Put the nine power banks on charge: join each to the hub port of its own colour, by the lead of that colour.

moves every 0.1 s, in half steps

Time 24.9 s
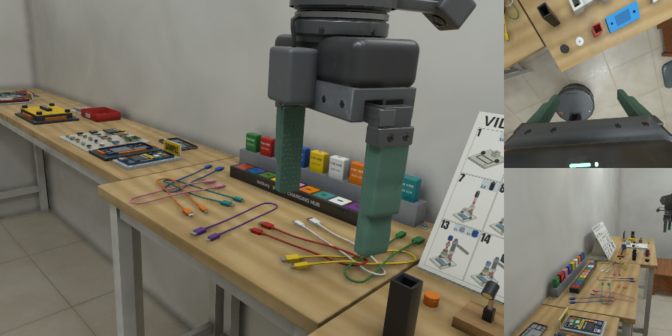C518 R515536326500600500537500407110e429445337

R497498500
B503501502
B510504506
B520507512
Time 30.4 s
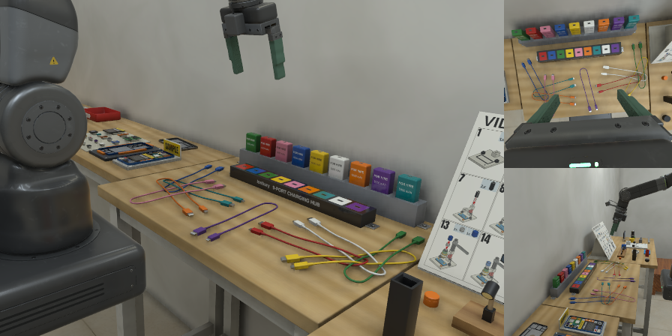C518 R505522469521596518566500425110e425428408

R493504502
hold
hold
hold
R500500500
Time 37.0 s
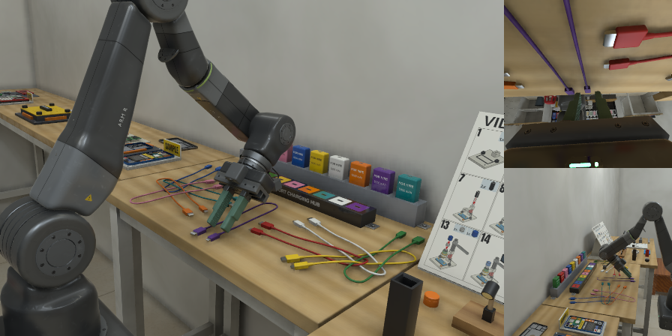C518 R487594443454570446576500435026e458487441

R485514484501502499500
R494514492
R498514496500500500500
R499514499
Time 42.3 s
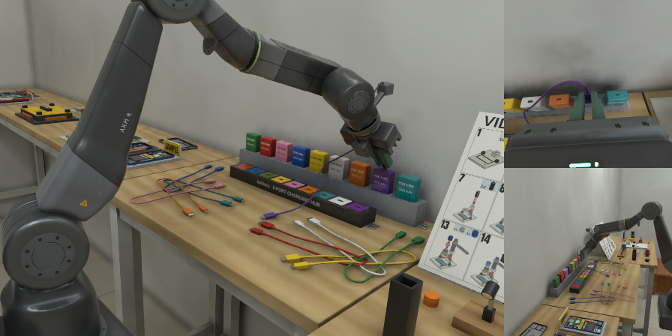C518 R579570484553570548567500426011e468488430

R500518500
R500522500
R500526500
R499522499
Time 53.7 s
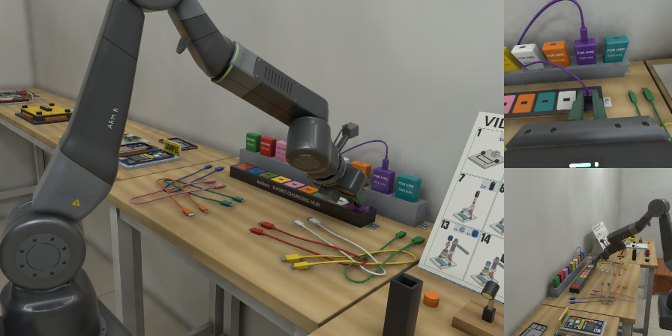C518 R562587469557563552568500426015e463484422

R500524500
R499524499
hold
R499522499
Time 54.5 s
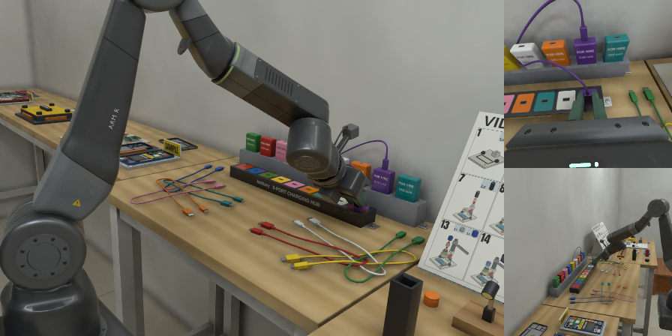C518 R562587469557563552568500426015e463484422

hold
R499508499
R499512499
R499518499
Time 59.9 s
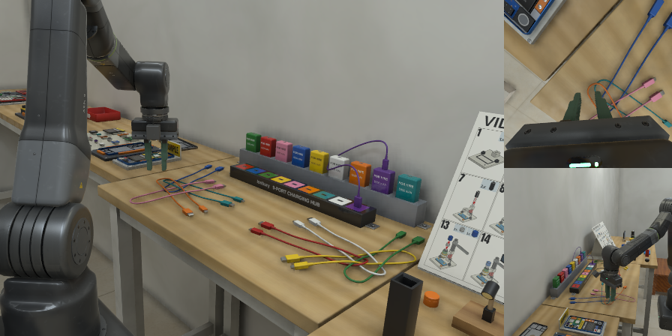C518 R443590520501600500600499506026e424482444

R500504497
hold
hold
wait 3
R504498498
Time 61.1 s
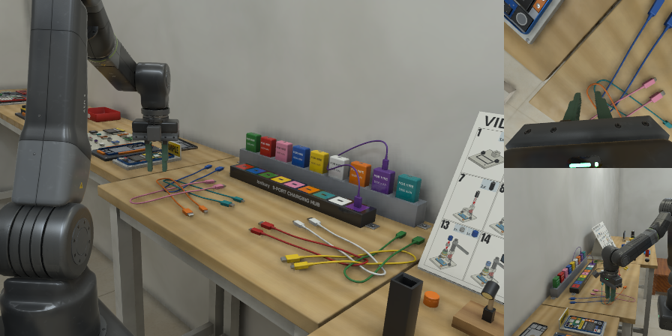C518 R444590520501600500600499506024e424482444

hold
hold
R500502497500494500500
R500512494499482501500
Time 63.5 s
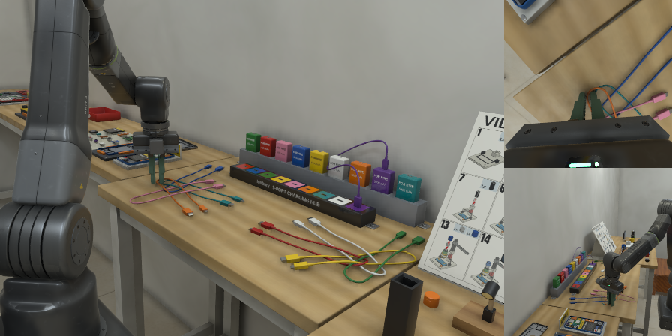C518 R444598519501600501597499523009e424483447

R500502497
hold
R499502499
hold
hold
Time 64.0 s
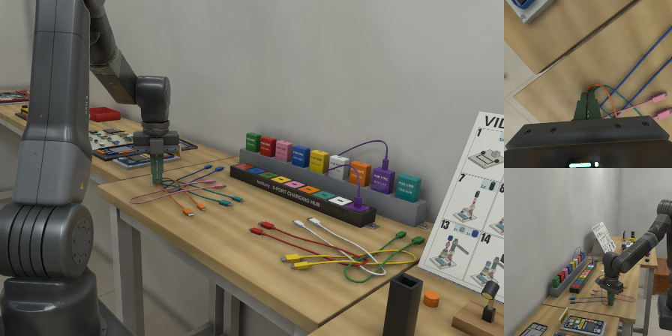C518 R444598519500600500597500523002e424483447

hold
hold
R499486499
R500466497
R503446494
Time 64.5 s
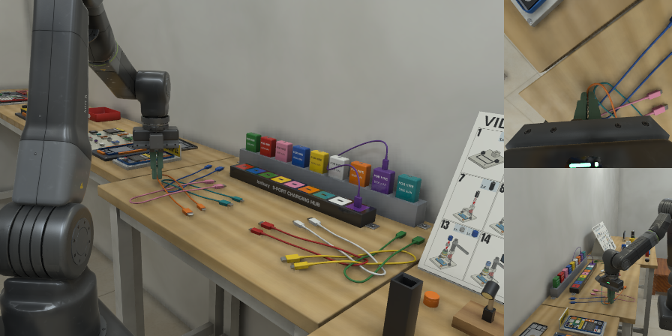C518 R444593519500600500597500523002e424482445

R505434491504500498500
R509426487511500497500
R513418480517500496500
R519410476524500492500
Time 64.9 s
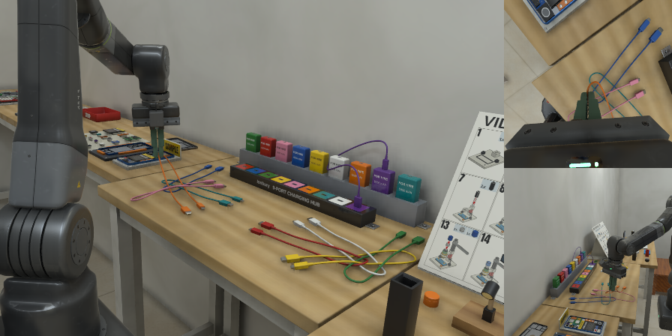C518 R446577516502600510597495523002e424478432

R520404475529500489500
R521398473532500488500
R524396470532500488500
R525396466525500490500
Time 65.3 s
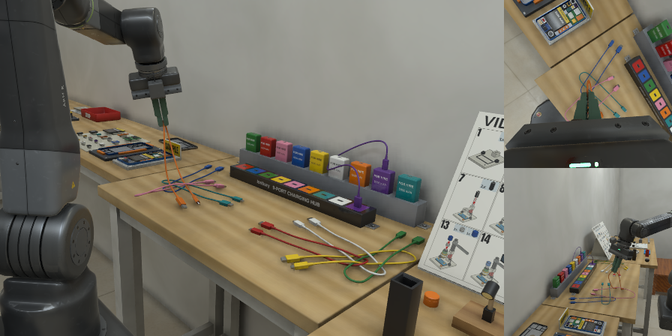C518 R451555510511594532596482520002e423475407

R525396463517502491500
R524400462507502493500
R522404463498500496500
R521410465493500499500
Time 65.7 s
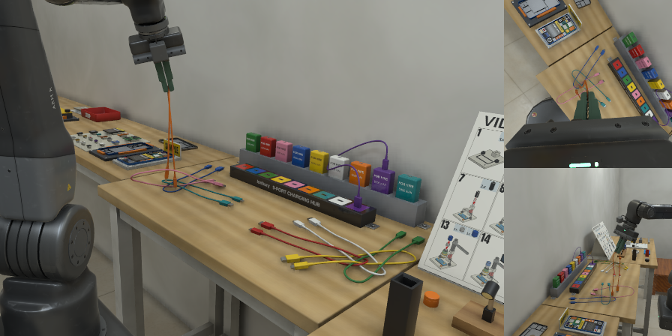C518 R456533501515592536595477519002e421475393

R520416466492502500500
R516424471492502500500
R513434477494500500500
R509446484496500502500
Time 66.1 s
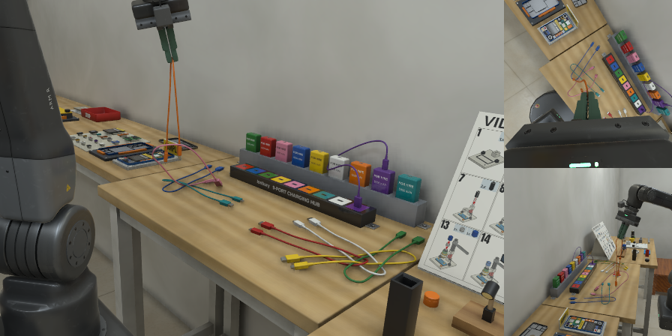C518 R459517496515594531596479520002e420476391

R507458490497500500500
R504478496
R501492499
hold
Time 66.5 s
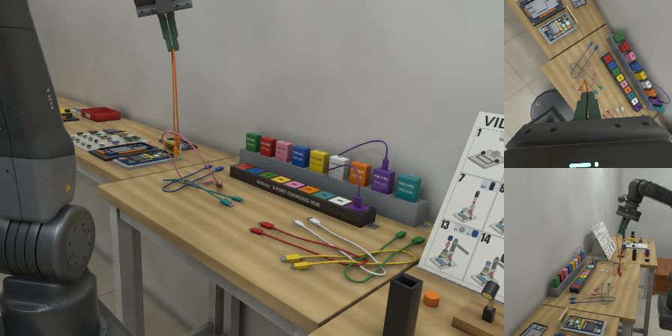C518 R459513495515594530596479520002e420476392

hold
hold
hold
R500502500
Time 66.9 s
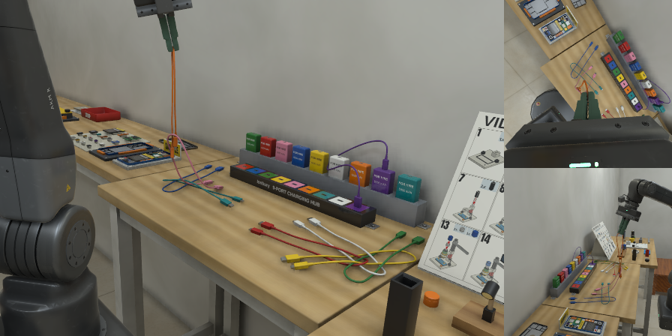C518 R459513495515594530596479520002e420476392

hold
hold
R500500500
hold
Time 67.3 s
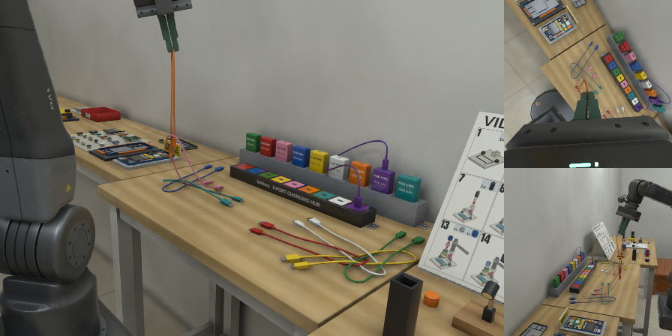C518 R459513495515594530596479520002e420476392

hold
hold
hold
hold
R499506499499500501500
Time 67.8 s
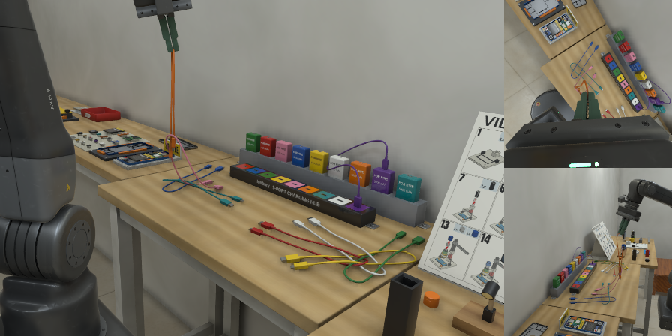C518 R459513495515594530596479520002e420476392

R495514493
R491524489496500502500
R486532482494500503500
R483544480492500506500
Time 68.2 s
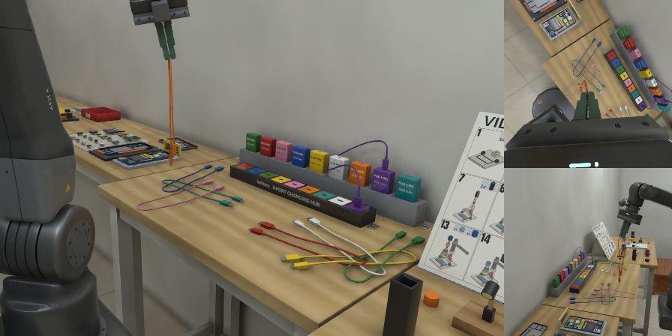C518 R457518493513595528596481520002e420476390

R482552475490500505500
R479558473490500505500
R476560470489500506500
R477560471489500506500
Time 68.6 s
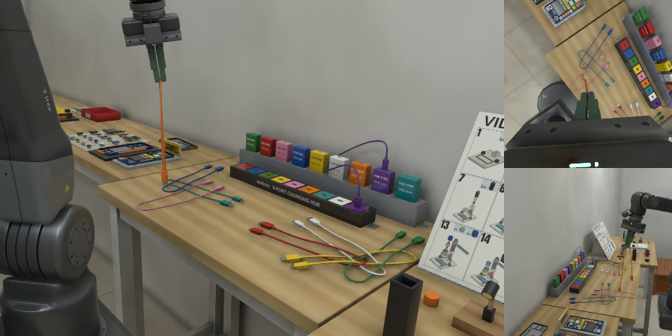C518 R453531487509597521597486521002e420476387

R477560471489500506500
R477558471490500505500
R480552474490500505500
R482546478490500505500
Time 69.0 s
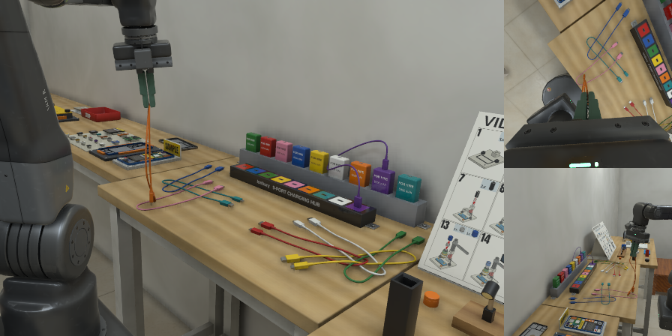C518 R448543481506599513597491522002e421477385

R485540481492500503500
R491528486494500503500
R494516492496500502500
R497508497
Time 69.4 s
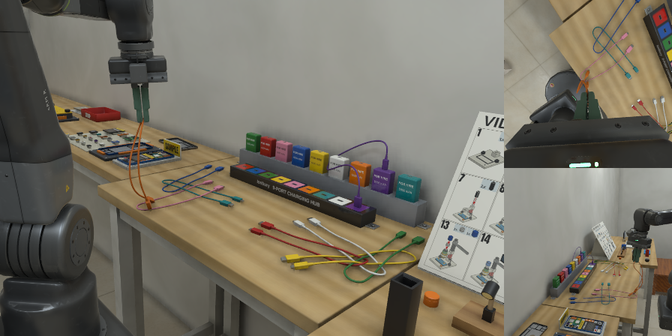C518 R446550478504600508597494523002e421477385

hold
hold
hold
hold
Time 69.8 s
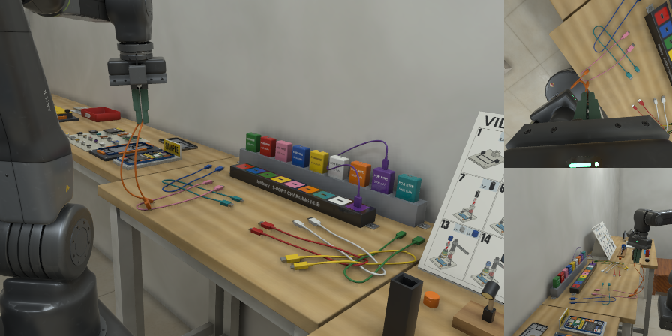C518 R445550478504600508597494523002e421477385

hold
R504488498
R510476498503500500500
R517458496
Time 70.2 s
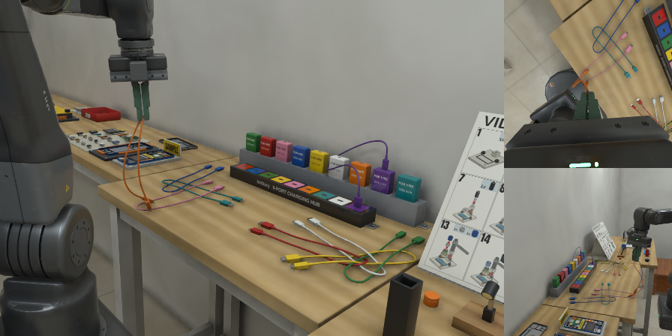C518 R446548478504600509597494523002e421477384

R524442495501500499500
R528432496503500497500
R529430494
R527430494501500499500
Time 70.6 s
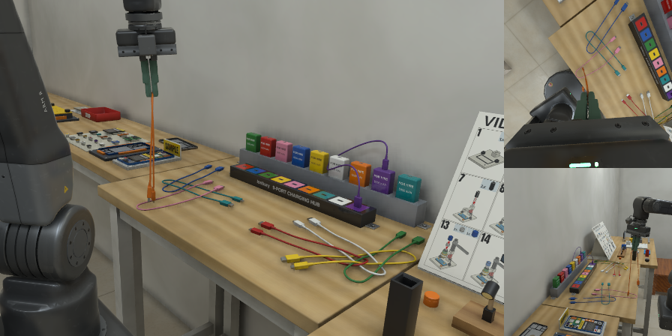C518 R452534477505599511597493523002e419477383

R525438496
R520454496500500497500
R513468498
R507484498
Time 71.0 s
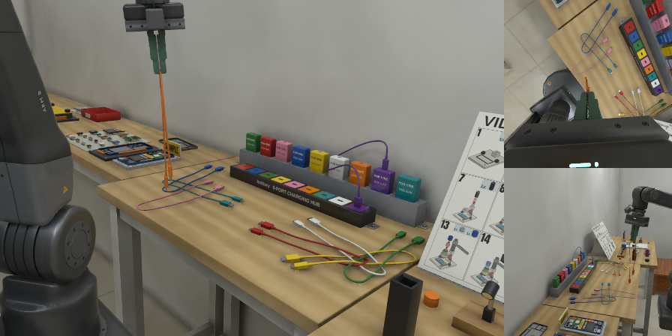C518 R456523476506599511597491523002e418477384

R503496500
hold
hold
hold
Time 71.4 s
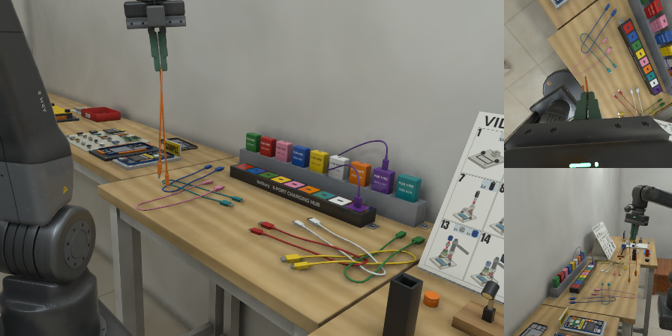C518 R456522476506599511597491523002e418477385

hold
hold
hold
hold
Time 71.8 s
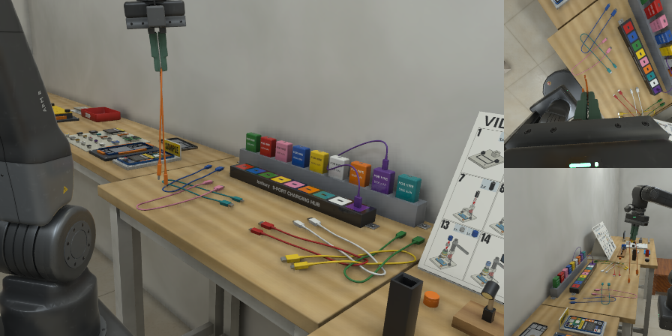C518 R456522476506599511597491523002e418477385

hold
hold
hold
hold
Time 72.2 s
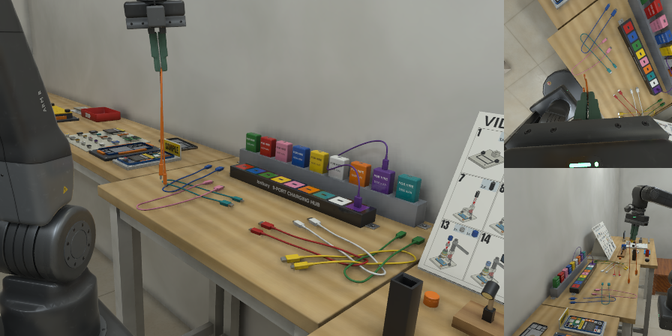C518 R456522476506599511597491523002e418477385

hold
hold
hold
hold
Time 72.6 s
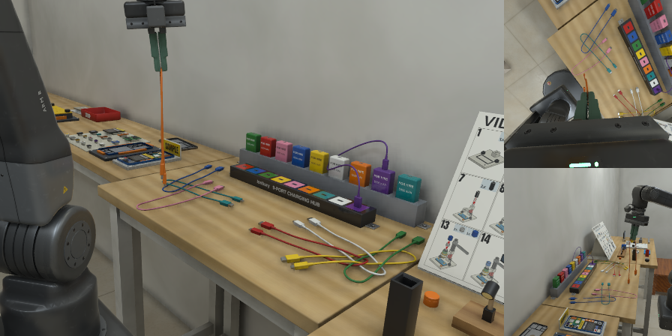C518 R456522476506599511597491523002e418477385

hold
hold
hold
hold
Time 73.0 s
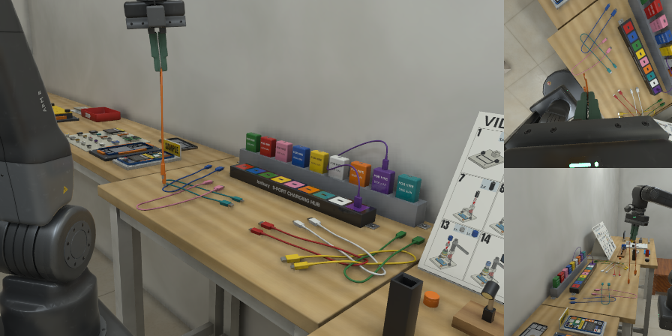C518 R456522476506599511597491522002e418477385

R504500498501504501500
R511500494501510501500
R521500489501516501500
R529498486501524501500
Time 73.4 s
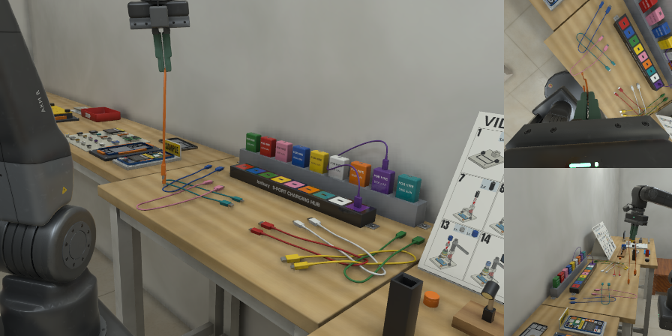C518 R459523474506599512599492513002e417477384

R539498481503534500500
R548500473503540500500
R559502467503542500500
R568502467506544500500
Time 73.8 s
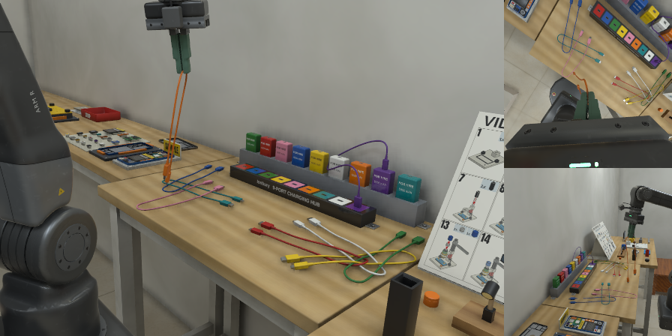C518 R471523468509599512598493484002e414477385

R572510465507544498500
R571522467507542495500
R562538476507538495500
R549548488508532497500
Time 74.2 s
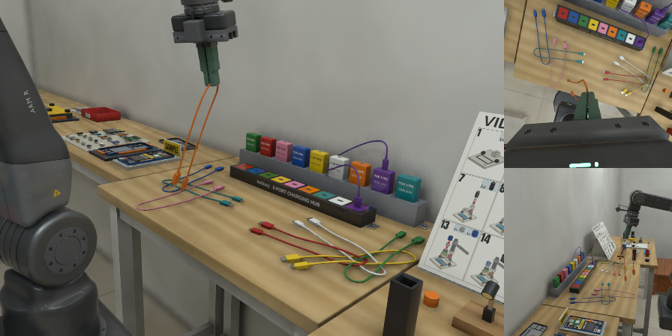C518 R485529462515598514589493454002e411477388

R531554501508524497500
R515554511507516495500
R497552524506506497500
R481546536
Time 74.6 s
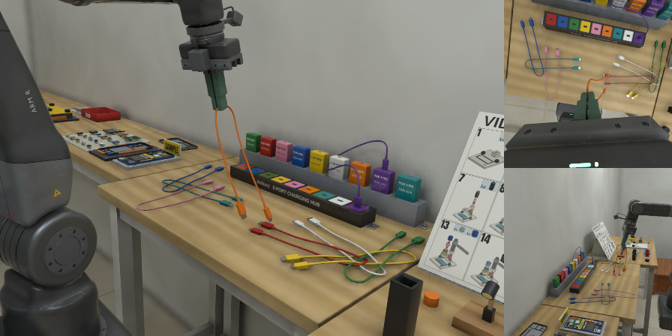C518 R487540466518597517584494446002e412476389

R463544550503494500500
R449546559503488503500
R441554565500484506500
R436562568497480506500
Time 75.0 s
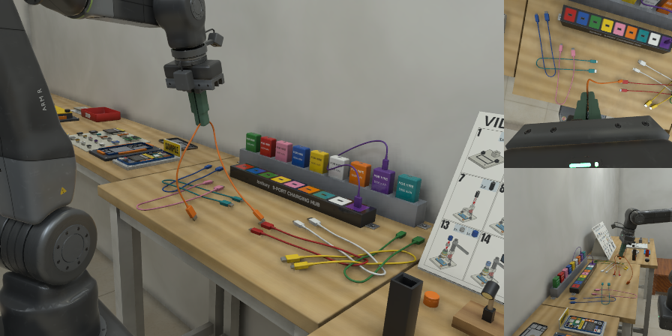C518 R476551479515597519589495454002e416476392

R434574570493474507500
R434586567489472509500
R434592564483472509500
R437594561481472509500
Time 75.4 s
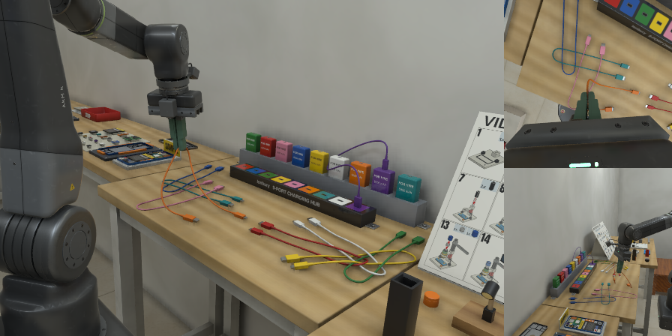C518 R461570493506599511596497473002e423475406

R442596555482472508500
R449594548483474509500
R457584542489478506500
R465572536494482503500
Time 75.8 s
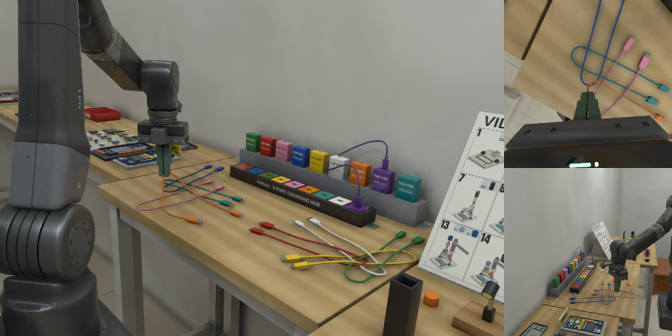C518 R451589504501600500600499491002e426477429

R472552528499488501500
R478534521501494501500
R485518514501498501500
R490506508500498500500
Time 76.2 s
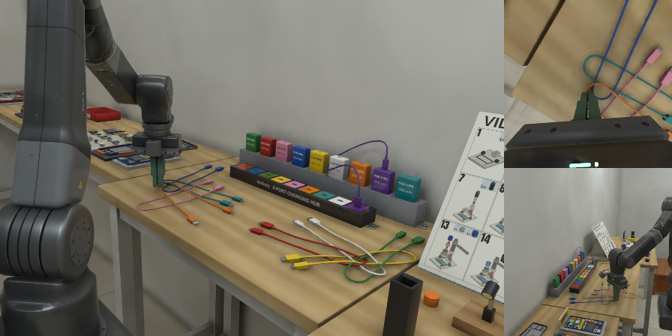C518 R446596508500600500600500495002e425480438

R497500503
R500500500
hold
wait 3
R501496499
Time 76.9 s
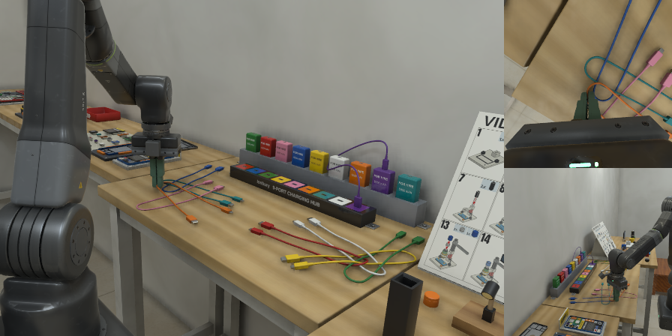C518 R446596508500600500600500496002e425480439

R501496496
hold
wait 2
R500500500500500500525
hold
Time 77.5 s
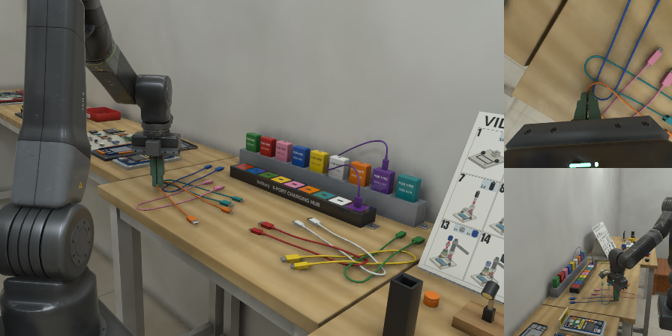C518 R446596508500600500600500496002e425480439

hold
hold
hold
hold
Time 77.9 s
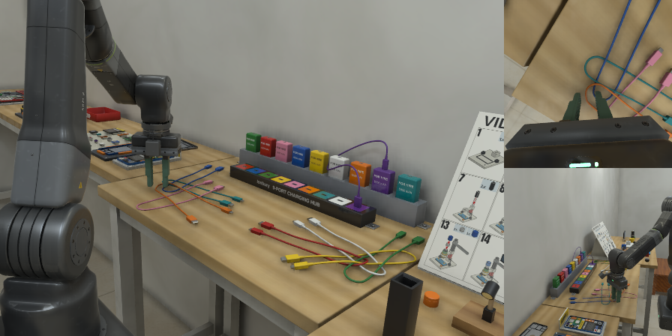C518 R446596508500600500600500496027e425480439

R500492497
R500484497
R501472499
R501462499
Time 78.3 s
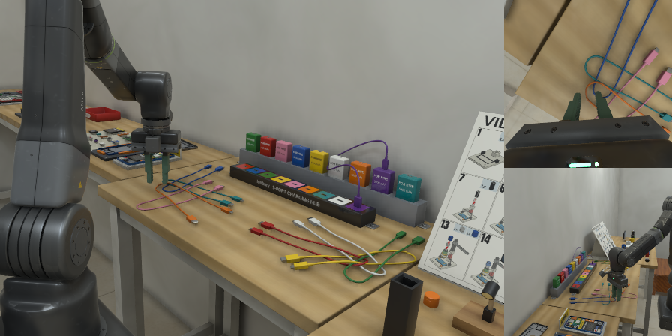C518 R446593508500600500600500496027e425479437

R508454494500496497500
R519452488502488491500
R536458478498476485500
R551470468486464477500
